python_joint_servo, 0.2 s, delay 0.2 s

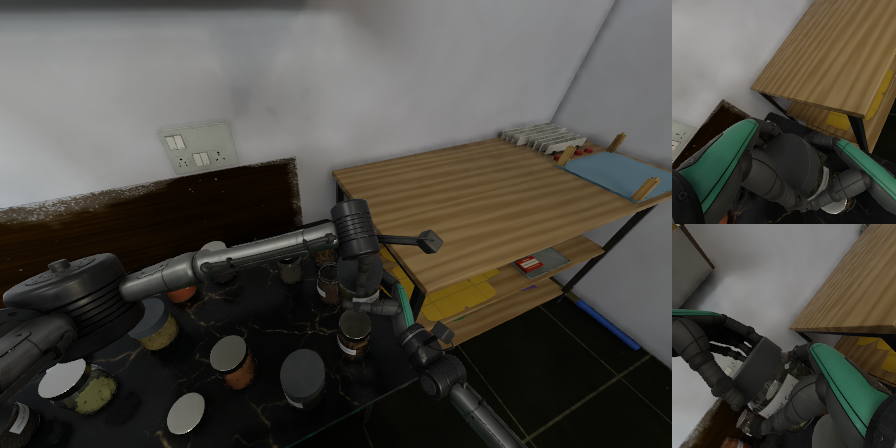R joints -7 25 -26 104 29 8 76, 468 -50 866, 42 91 -1, 91 -42 2, 87, tips 14 -6 124, 21 96 125, 4 95 126, -13 96 122, -28 91 109. L joints 68 20 -76 107 31 -89 71, 469 -52 924, 0 0 -100, -99 13 0, 86, tips 16 7 124, 21 -94 125, 4 -94 126, -13 -88 122, -28 -87 109. Torso joints 274. Base. Head 0 36. Camera 129 0 1336, 76 0 -65, 0 -100 0
right.servo_j([-0.114, 0.442, -0.455, 1.822, 0.513, 0.145, 1.335])
right.gripper.move(0.087)
right.move_thumb(0.014, -0.006, 0.124)
right.move_index(0.021, 0.096, 0.125)
right.move_middle(0.004, 0.095, 0.126)
right.move_ring(-0.013, 0.096, 0.122)
right.move_little(-0.028, 0.091, 0.109)
left.servo_j([1.194, 0.347, -1.331, 1.865, 0.546, -1.560, 1.240])
left.gripper.move(0.086)
left.move_thumb(0.016, 0.007, 0.124)
left.move_index(0.021, -0.094, 0.125)
left.move_middle(0.004, -0.094, 0.126)
left.move_ring(-0.013, -0.088, 0.122)
left.move_little(-0.028, -0.087, 0.109)
torso.move(0.274)
base.move(0.000, 0.000, 0.000)
head.move(-0.001, 0.620)

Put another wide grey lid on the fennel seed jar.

right.servo_j([-0.114, 0.442, -0.455, 1.823, 0.514, 0.145, 1.335])
right.gripper.move(0.072)
right.move_thumb(0.016, 0.040, 0.124)
right.move_index(0.021, 0.065, 0.124)
right.move_middle(0.004, 0.079, 0.124)
right.move_ring(-0.012, 0.089, 0.123)
right.move_little(-0.027, 0.090, 0.109)
left.servo_j([1.201, 0.348, -1.342, 1.862, 0.549, -1.552, 1.247])
left.gripper.move(0.071)
left.move_thumb(0.016, -0.037, 0.125)
left.move_index(0.019, -0.058, 0.122)
left.move_middle(0.004, -0.077, 0.125)
left.move_ring(-0.012, -0.083, 0.122)
